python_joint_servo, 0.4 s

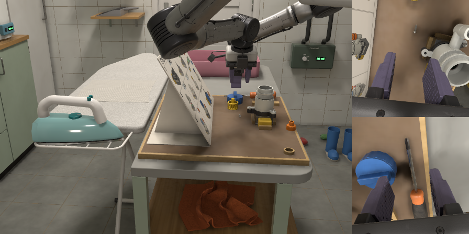R joints 55 28 -85 58 -111 65 -10, 583 -243 83, 0 0 -100, 70 -72 0, 50. L joints 52 11 -88 96 43 -78 43, 420 -73 172, 18 -16 -97, -67 -74 0, 40. Torso joints 600. Base. Camera -378 854 523, 72 -59 -38, -64 -77 -1
right.servo_j([0.964, 0.486, -1.475, 1.020, -1.942, 1.133, -0.182])
right.gripper.move(0.050)
left.servo_j([0.904, 0.193, -1.534, 1.675, 0.746, -1.370, 0.757])
left.gripper.move(0.040)
torso.move(0.600)
base.move(0.000, 0.000, 0.000)

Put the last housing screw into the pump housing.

right.servo_j([0.965, 0.485, -1.475, 1.020, -1.941, 1.134, -0.182])
left.servo_j([0.907, -0.008, -1.589, 1.211, 0.927, -1.317, 0.452])
